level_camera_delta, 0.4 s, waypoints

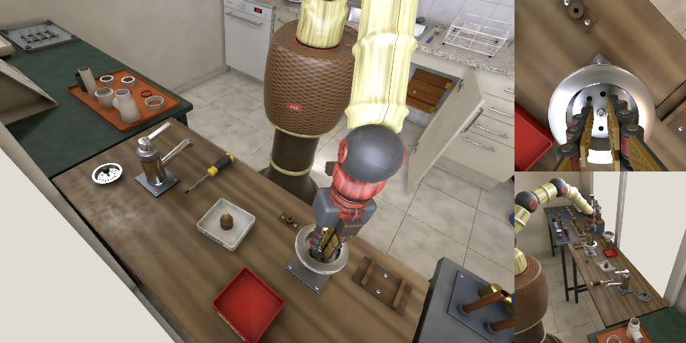R 173 511 257, 0 100 -1, 99 0 11, 15. Base. Camera 621, 5 73 68, 100 -6 0

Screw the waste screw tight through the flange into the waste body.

R501500500500393501500 B500500500
